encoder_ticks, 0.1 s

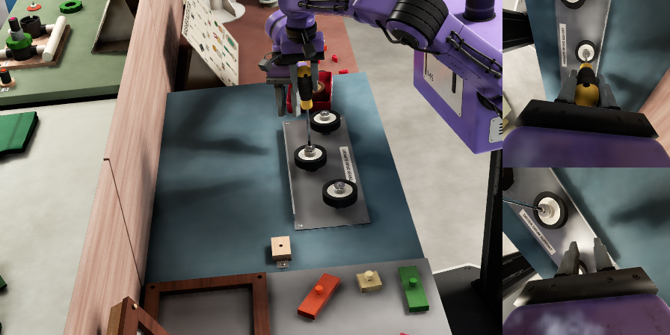R joints 139 71 36 124 90 69 -29, 432 -236 105, 10 33 -94, 79 -60 -13, 30. L joints 136 -6 64 79 116 91 115, 417 -114 242, 0 0 -100, 96 -28 0, 35. Torso joints 694. Base. Camera 819 1413 1123, -13 -81 -57, -97 23 -10
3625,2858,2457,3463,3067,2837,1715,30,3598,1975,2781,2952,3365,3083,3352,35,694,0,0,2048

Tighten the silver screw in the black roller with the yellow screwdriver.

3624,2857,2458,3462,3068,2836,1715,30,3588,1981,2783,2959,3361,3075,3325,25,694,0,0,2048
